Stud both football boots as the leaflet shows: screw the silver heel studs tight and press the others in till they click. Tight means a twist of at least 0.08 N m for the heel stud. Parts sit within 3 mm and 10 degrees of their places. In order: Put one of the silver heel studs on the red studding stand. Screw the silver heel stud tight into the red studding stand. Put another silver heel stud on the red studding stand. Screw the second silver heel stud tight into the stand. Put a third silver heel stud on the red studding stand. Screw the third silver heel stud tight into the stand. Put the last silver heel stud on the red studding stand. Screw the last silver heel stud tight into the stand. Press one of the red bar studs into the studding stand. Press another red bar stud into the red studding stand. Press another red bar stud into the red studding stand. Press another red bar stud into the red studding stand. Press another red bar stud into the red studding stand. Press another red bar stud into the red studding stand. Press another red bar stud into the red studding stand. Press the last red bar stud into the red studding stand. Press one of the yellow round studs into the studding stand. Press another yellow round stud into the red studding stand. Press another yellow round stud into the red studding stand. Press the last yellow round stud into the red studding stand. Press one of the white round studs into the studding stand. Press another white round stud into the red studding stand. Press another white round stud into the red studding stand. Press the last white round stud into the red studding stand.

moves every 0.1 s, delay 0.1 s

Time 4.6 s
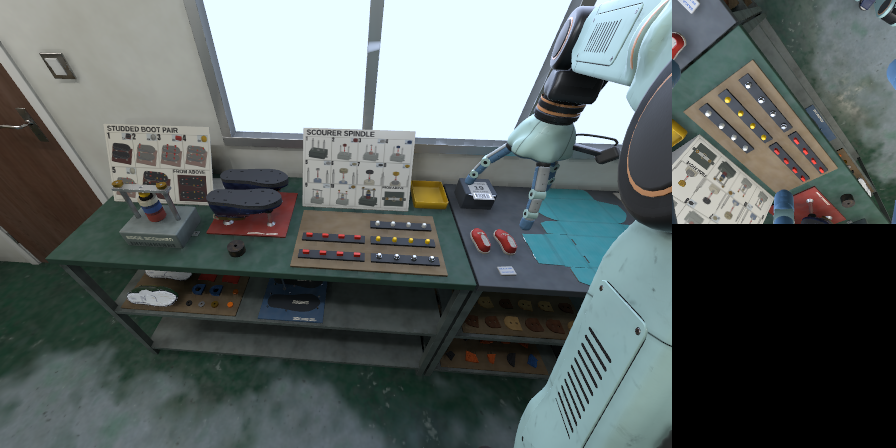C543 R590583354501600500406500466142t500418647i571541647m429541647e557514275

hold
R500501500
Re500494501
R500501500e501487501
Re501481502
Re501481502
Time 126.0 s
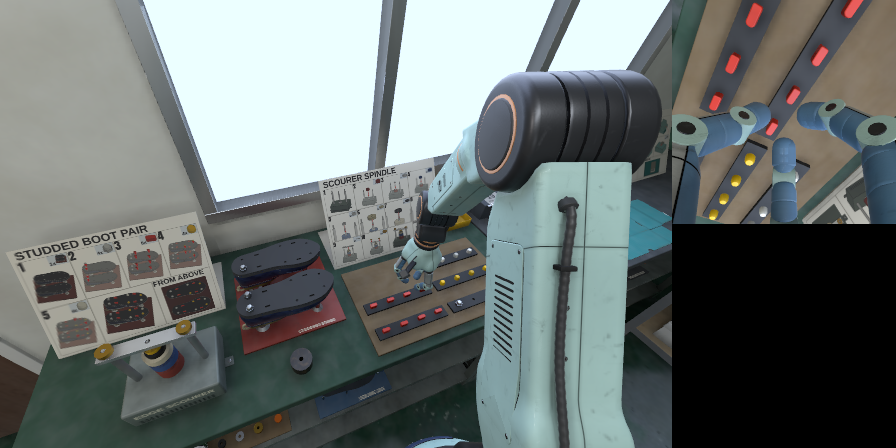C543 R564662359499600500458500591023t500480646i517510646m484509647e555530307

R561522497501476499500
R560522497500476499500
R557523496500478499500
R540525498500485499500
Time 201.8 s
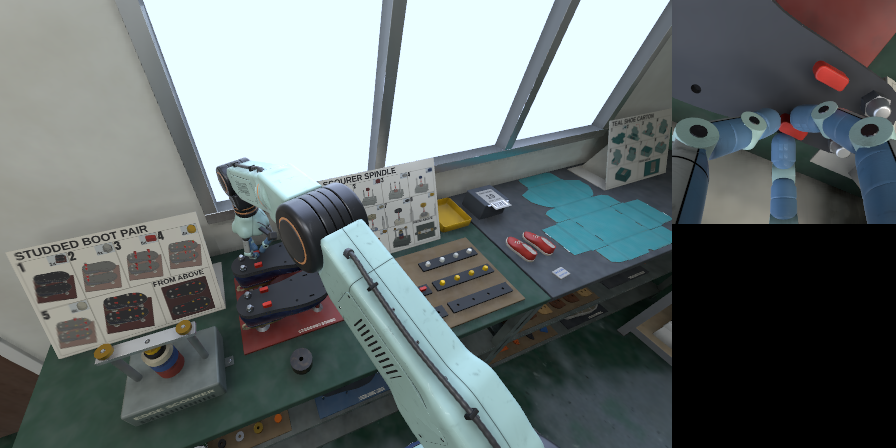C543 R449652384500600500406500466013t500486645i514507645m487507645e500567317

R531481497t500495501i503502501
R551490496m498501501
R562495495t500498501i500501501
R564498494t500499501
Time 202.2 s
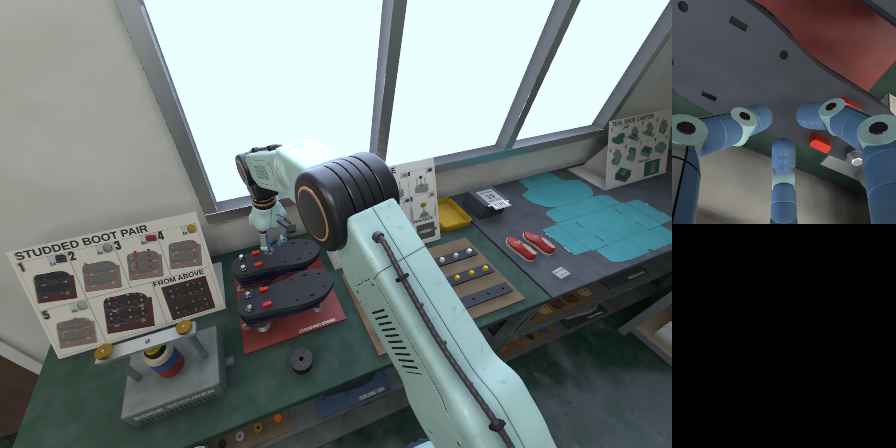C543 R469647382499600500406500466022t500481646i517509646m483509646e511551314

R563499494
R564499494
R564499494
R563500494
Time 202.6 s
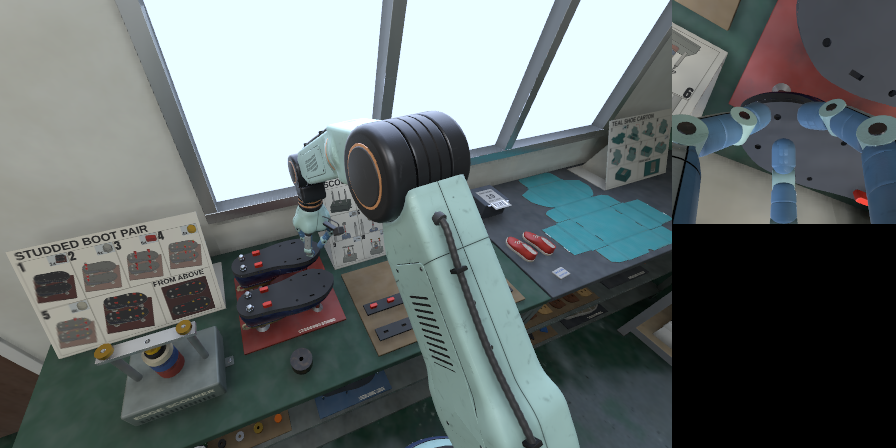C543 R497647379499600500406499465023t500481646i517510646m483509646e525539311

R563504495
R564510495
R561516495
R559521495
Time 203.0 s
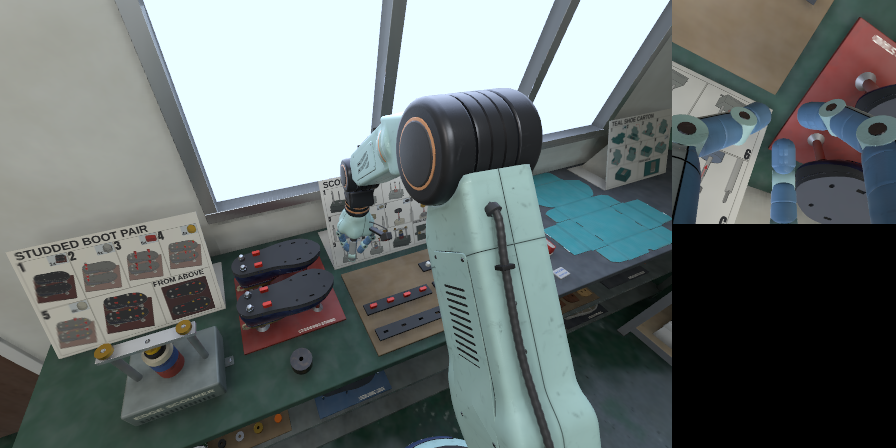C543 R524651376499600500406499465023t500481646i517510646m483509646e537534310

R558524495
R559525495
R559525495
R557526495
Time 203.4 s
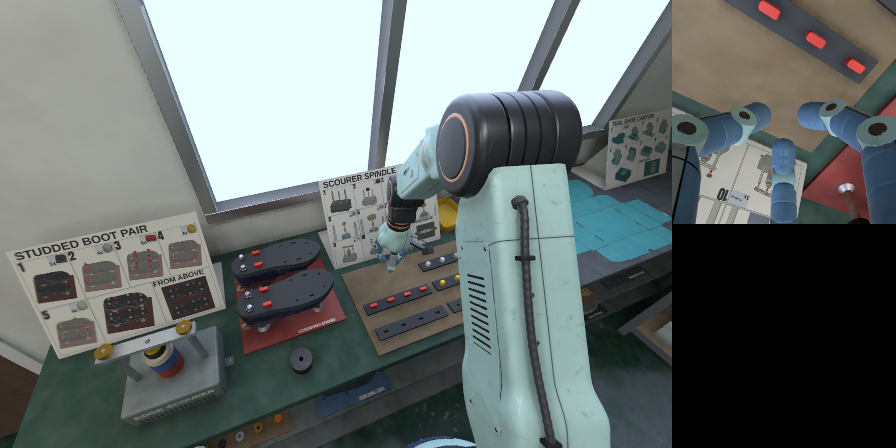C543 R550662374499600500406499465023t500481646i517510646m483509646e549536314

R557526495
R554526495
R537526496
R518526498
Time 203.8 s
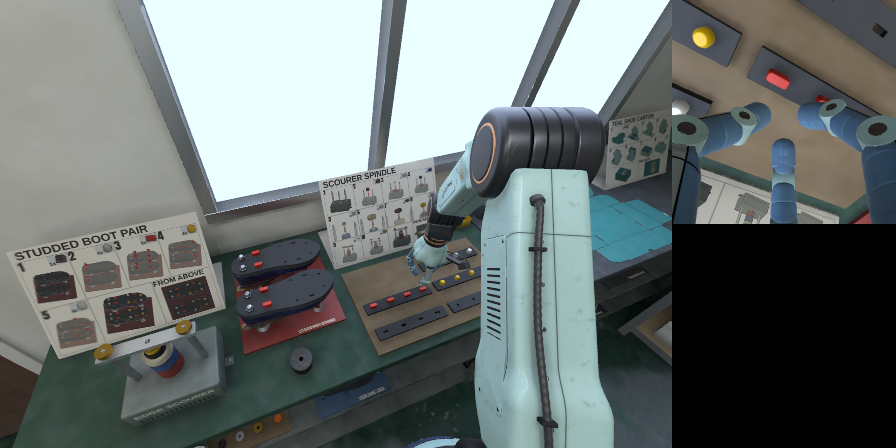C543 R572673372499600500406499465023t500481646i517510646m483509646e560543319

R506517500
hold
hold
hold
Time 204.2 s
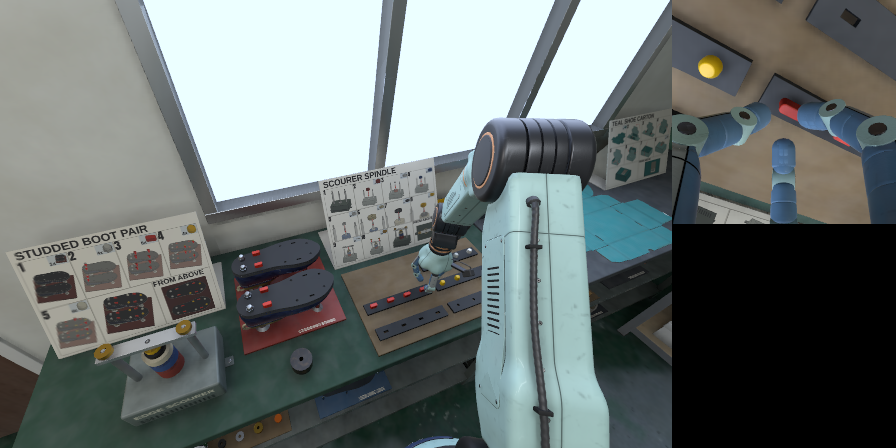C543 R574677372500600500406500465023t500481646i517510646m483509646e562545321

R500508499
R500516499
R500516499
R500510500
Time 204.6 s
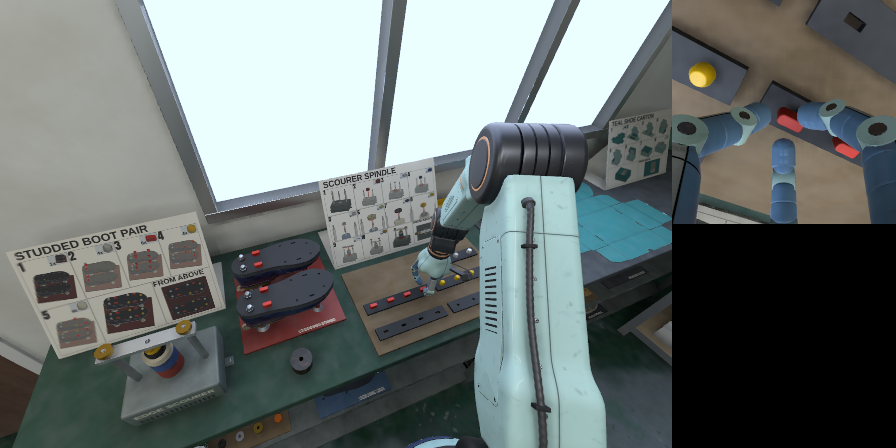C543 R574682371500600500406500465023t500481646i517510646m483509646e562548323

hold
R500501500
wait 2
Rt500505500i496498500m503498500
hold
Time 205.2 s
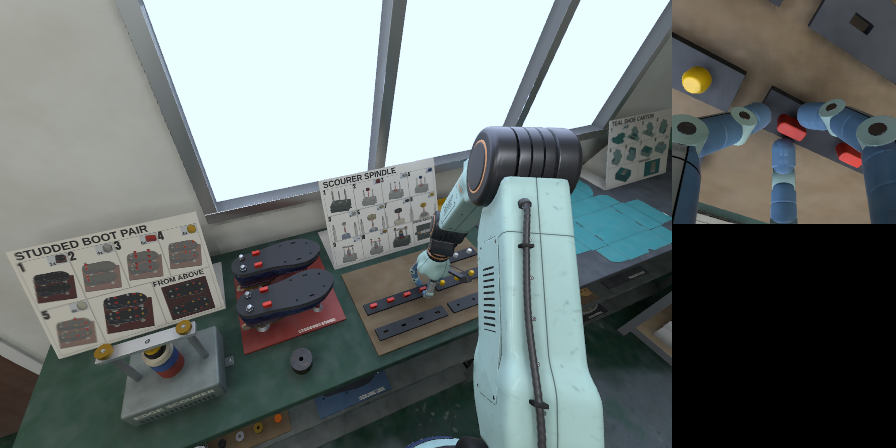C543 R574684371500600500406500465021t500482646i516510646m484509646e562549324

Rt500505500i496498500m504498500
Rt500505500i496497500m504498500
Rt500505500i496497500m504498500
Rt500505500i496497500m504498500
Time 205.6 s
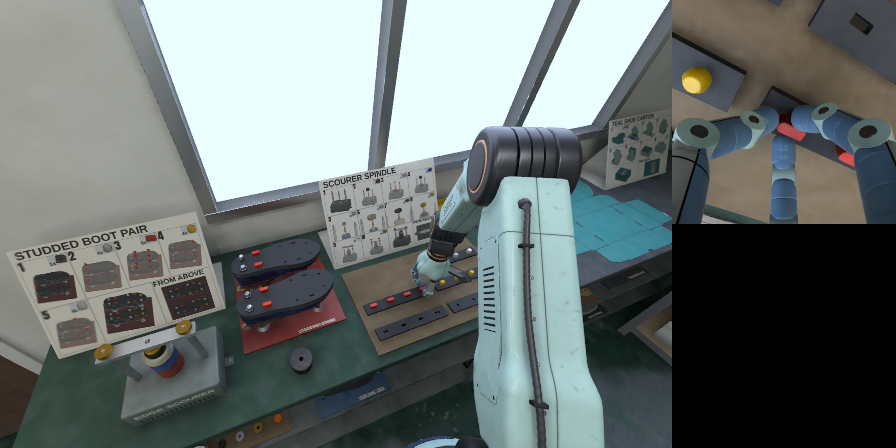C543 R574684371500600500406500465011t500488647i512507647m488507647e562549324

Rt500502499i497498498m503499499
Rt500506496i491495494m509495495
Rt500511493i485492490m514492490
Rt500512493i484491490m516491490
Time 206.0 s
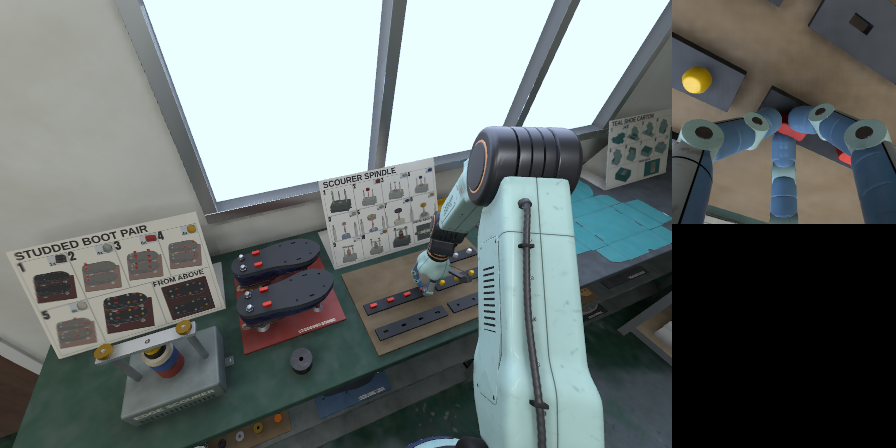C543 R574684371500600500406500465007t500490646i510506646m489506646e562549324

R500497500i485492491m515492491
R500493500
R499485500t500510495
R497475499
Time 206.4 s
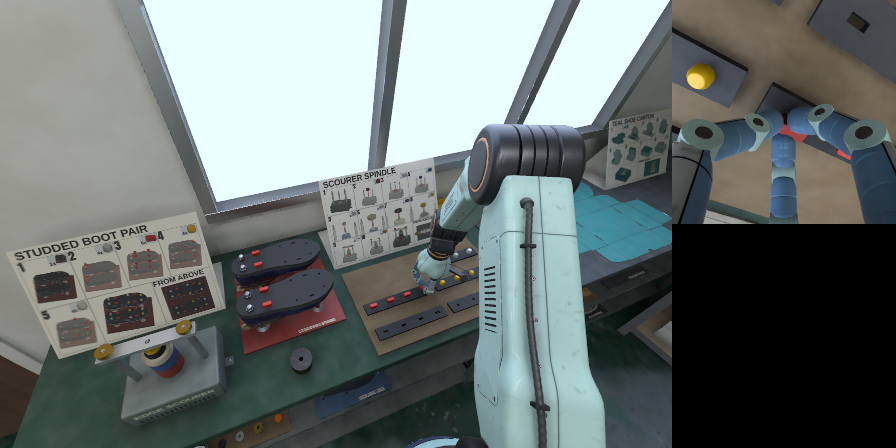C543 R574680371500600500406500465006t500491645i510506646m490506646e562547322

R484468496
R465467491
R450467487
R445468486
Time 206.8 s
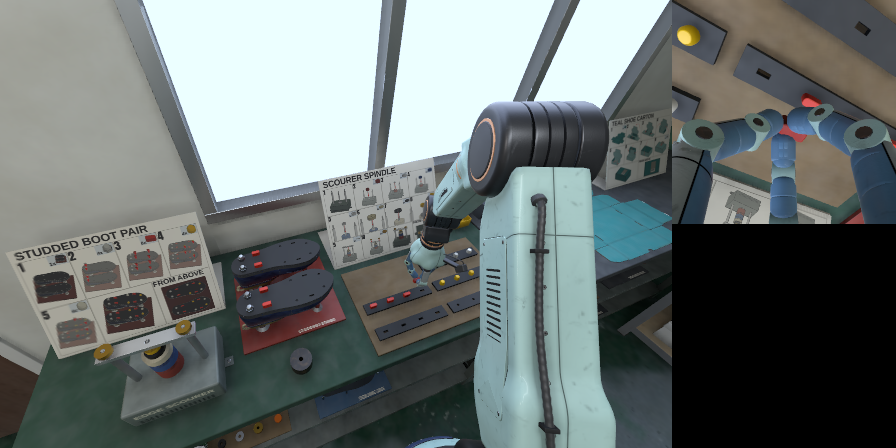C543 R560666368500600500406500465006t500490646i510506646m490506646e554536313

R443469485
R443470485
R444472485
R442474485
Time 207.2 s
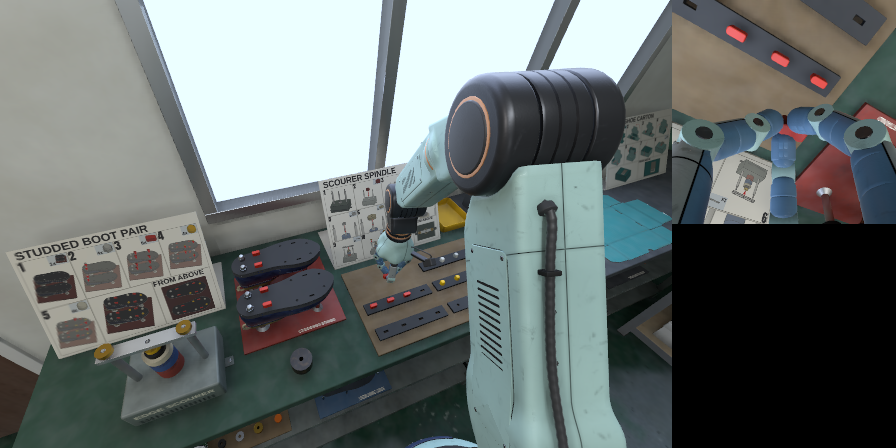C543 R535653361501600501406501465006t500490646i510506646m490506646e542527302

R440479485
R438485484
R438492484
R436497484
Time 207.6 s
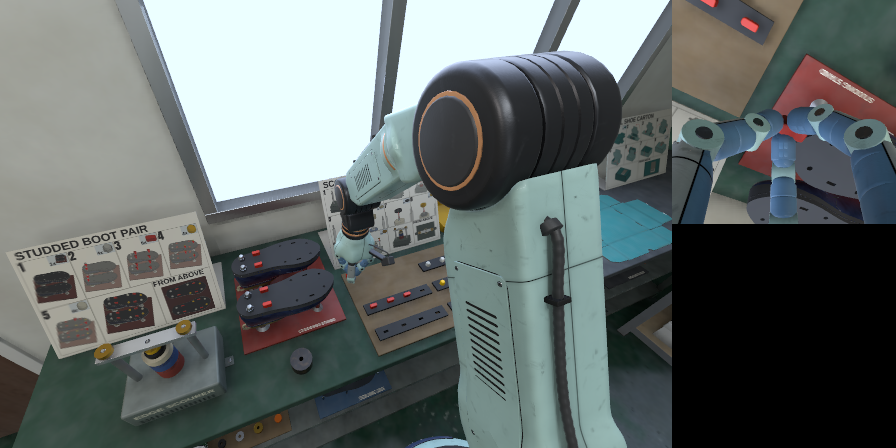C543 R509646355501600500406501466006t500490646i510506646m490506646e532524295

R446503486
R461509490
R478510495
R491506498
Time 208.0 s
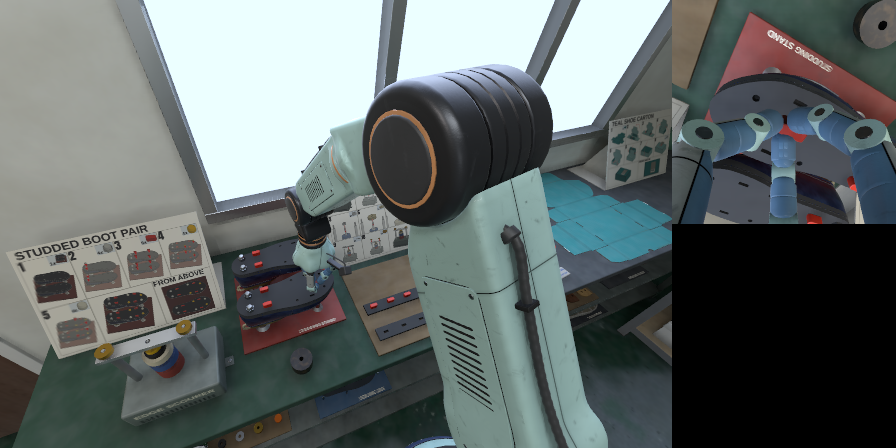C543 R491648350501600500406501465006t500490646i510506646m490506646e524527296

hold
hold
hold
R502508498
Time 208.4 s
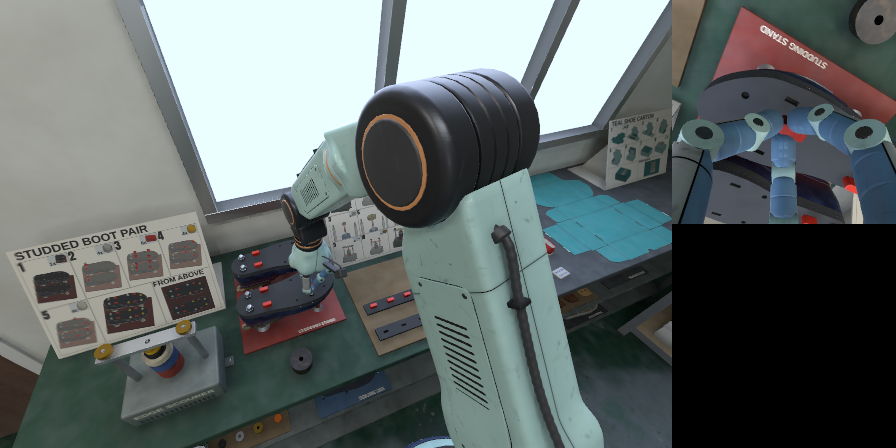C543 R491649350500600500406500465006t500490646i510506646m490506646e524527296

R503515496
R502513498
R501508500
R500506500
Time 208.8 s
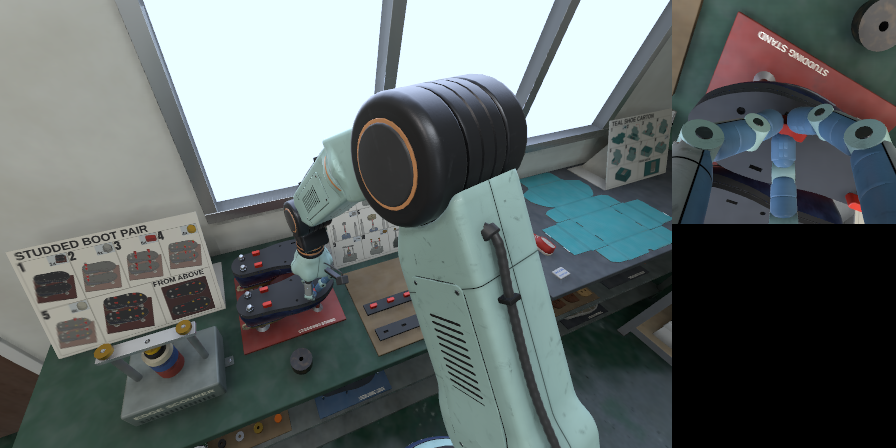C543 R492654349500600500406500465006t500490646i510506646m490506646e523529298

R500505500
Ri484493491m515493491
hold
hold
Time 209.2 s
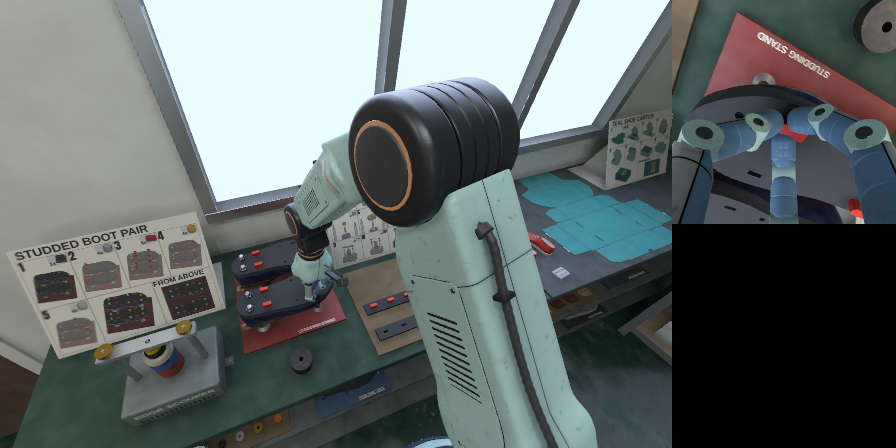C543 R492655349500600500406500465006t500491645i510506646m490506645e523529298

R500504500t500512493i481491488m518491488
R500507500t500520487i472486479m527485479
R500509500t500522486i470485477m529484477
R500510500t500521486
R500509500
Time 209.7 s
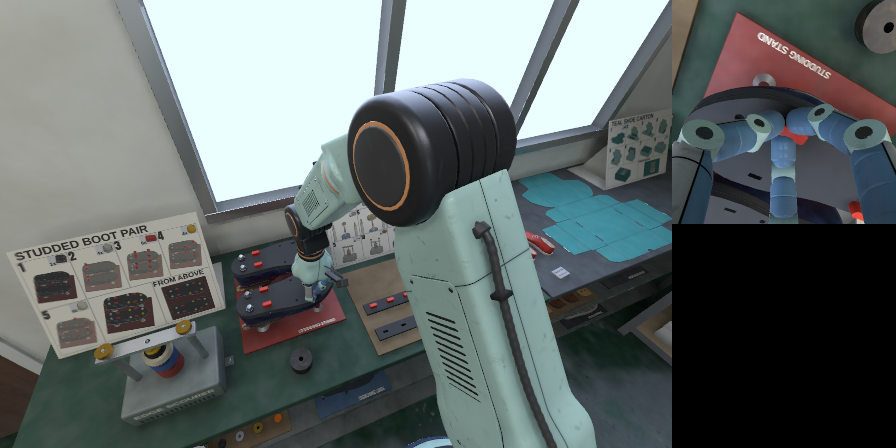C543 R491656349500600500406500465004t500492645i510505645m490505644e522530299

Rt500521486i471484477m528484478
R499505500
R499500500
R500497500
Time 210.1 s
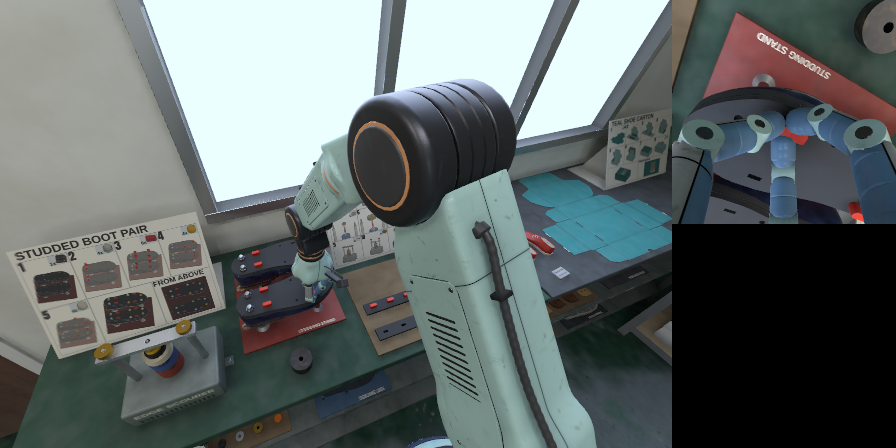C543 R492656349500600500406500465004t500492644i510505645m490505645e523530299

R500496500
R500496500
hold
R500496500
hold
Rt500517490i477487484m522488484
R500498500t500506497i492495495m508495495
R500500500t500499500i501500500m499500500
Rt500497500i502502500m497502500
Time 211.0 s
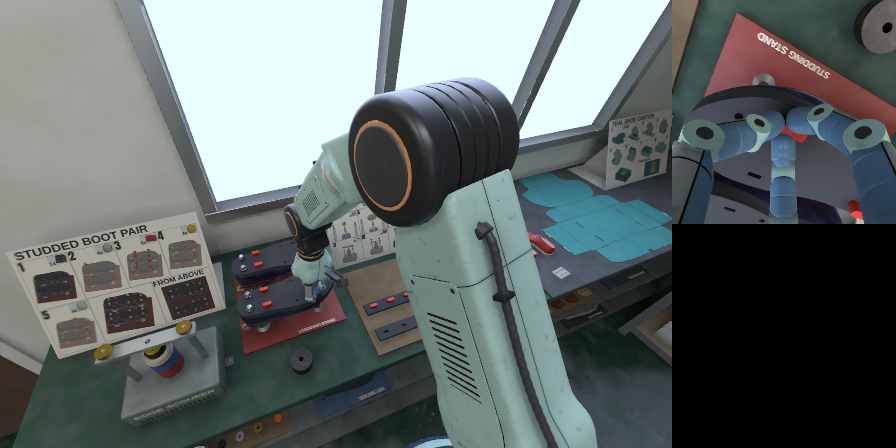C543 R492655349500600500406500465006t500491645i511505646m490505645e523529298

R500498500t500496500i503502500m496502500
R502488500t500493500i505503500m495504500
R507478501t500493501i505504500m496503501
R525480506i503502501
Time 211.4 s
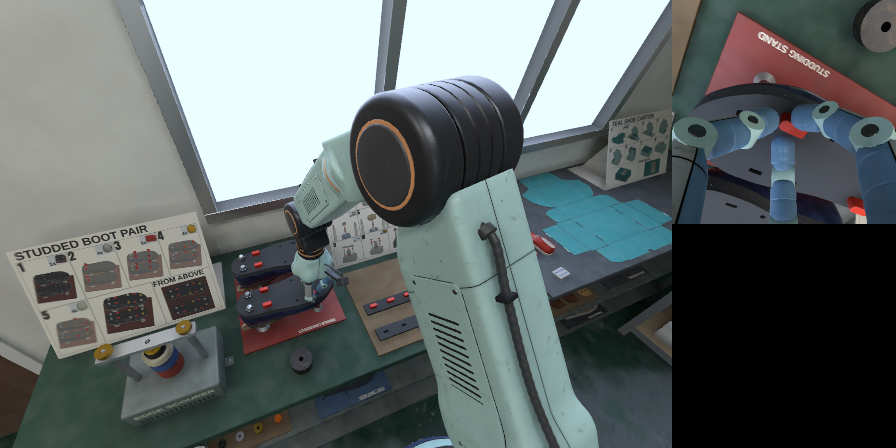C543 R492651349500600500406500465017t500484646i515508646m485508646e525527296

R543488511
R553496515
R556501515
R556508514t500499500
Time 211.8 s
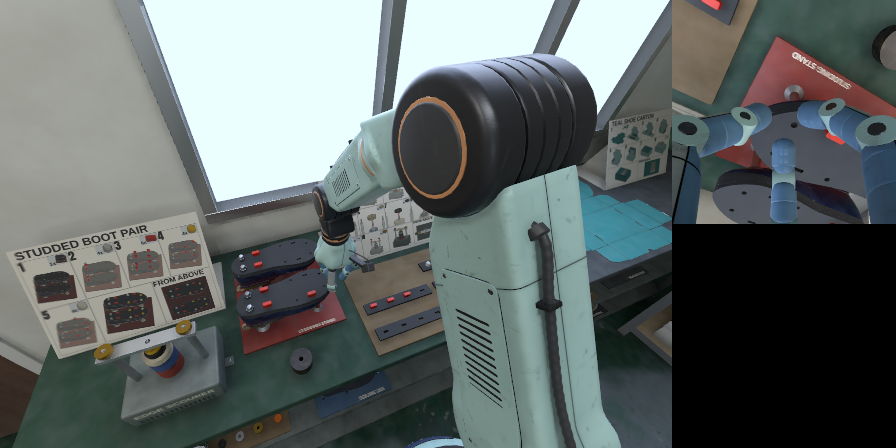C543 R511647354499600500406499465023t500481646i517510647m483509646e535524296

R554515514
R552523514
R550528514
R549531513
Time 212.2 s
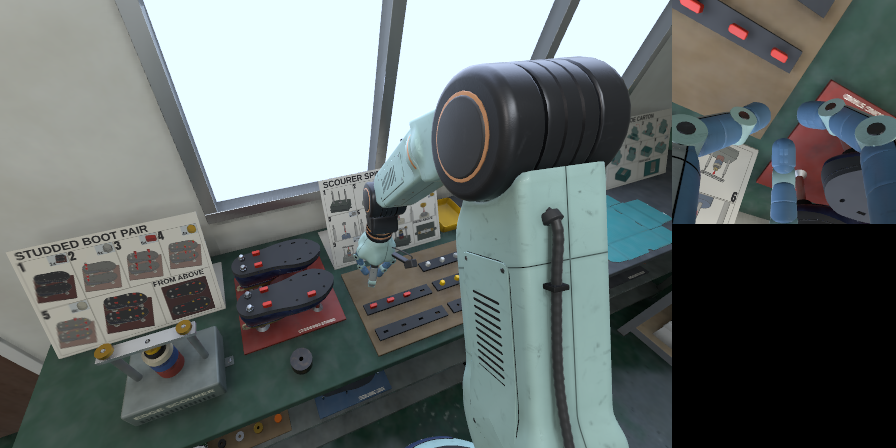C543 R534654360499600499406499465023t500480646i517509647m483509646e543528304

R548533512
R546533512
R543533511
R528530508
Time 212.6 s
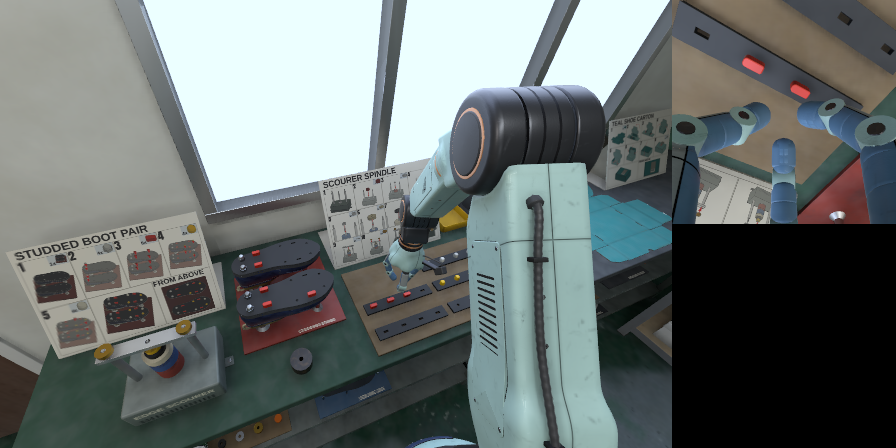C543 R555668365499600499406499465023t500480646i517509647m483509646e552537315

R513527503
R503516501
hold
hold
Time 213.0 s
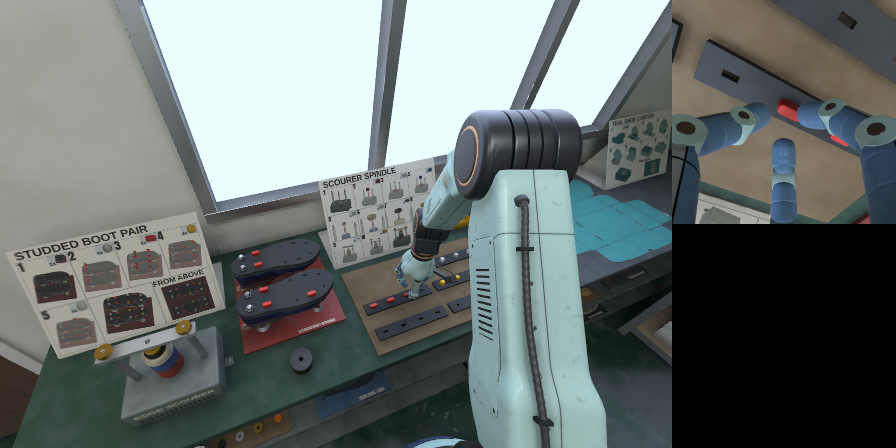C543 R561678366500600499406499465023t500480646i517509647m483509646e554542319

R500500500
R500502500
R500509500
R500515501
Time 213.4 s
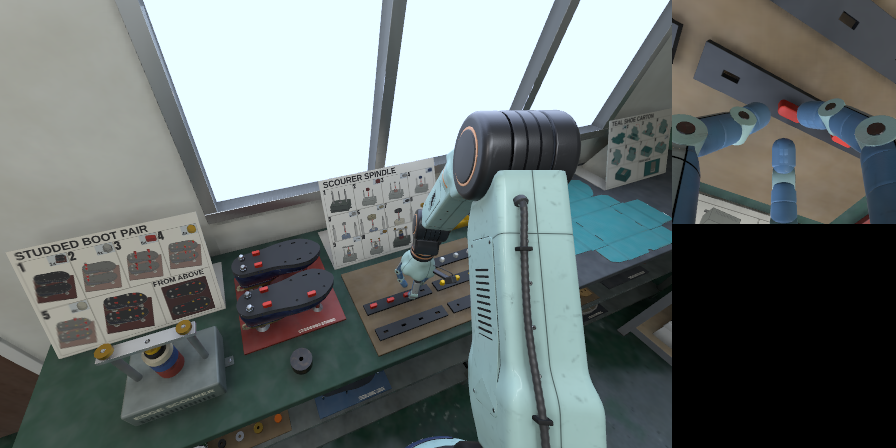C543 R561678366500600500406500465023t500480646i517509647m483509646e554543320

R500514501500501500500
R500509500
hold
R500502499
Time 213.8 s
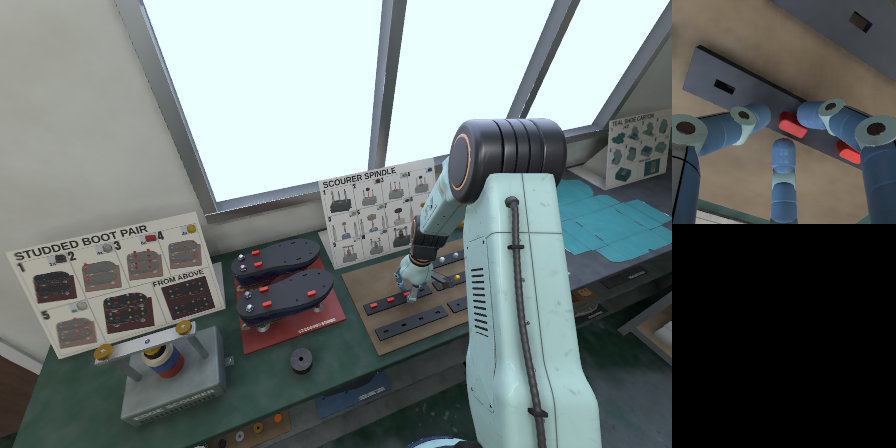C543 R561683367500600500406500466023t500480646i517509647m483509646e555546322

hold
R500500500
Rt500504500i495497499m504498500
hold
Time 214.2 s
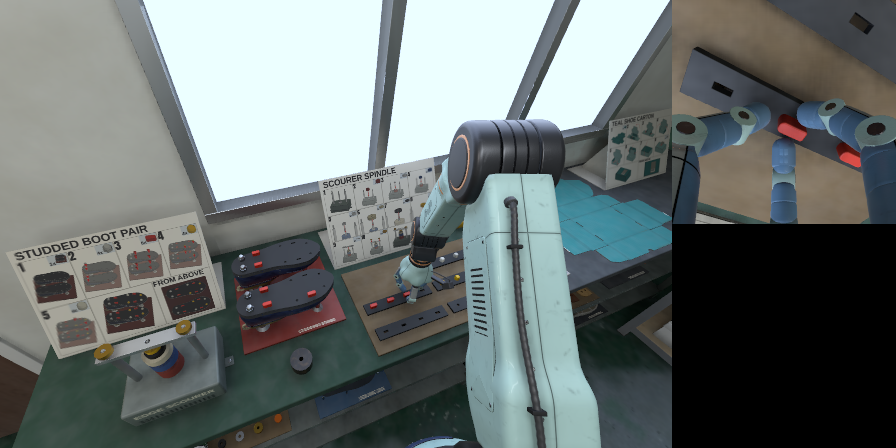C543 R561683367500600500406500466022t500481646i516509647m484509646e555546323

Rt500504500i495498500m504498500
Rt500504500i496498500m504498500
Rt500504500i496498500m504498500
Rt500504500i498499500m502499500
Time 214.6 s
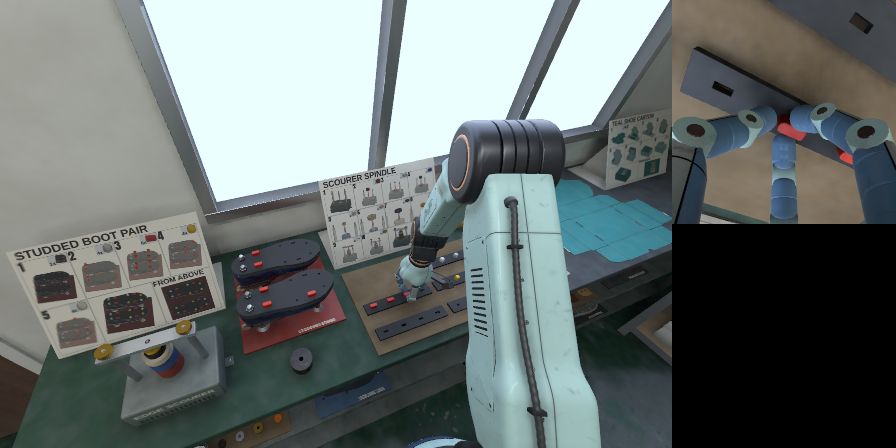C543 R561683367500600500406500466011t500487646i512506647m488507647e555546323

Rt500504500i500501500m499500500
Rt500501500i498500499m502499499
Rt500504498i492496496m508496496
Rt500508495i486491492m515492492
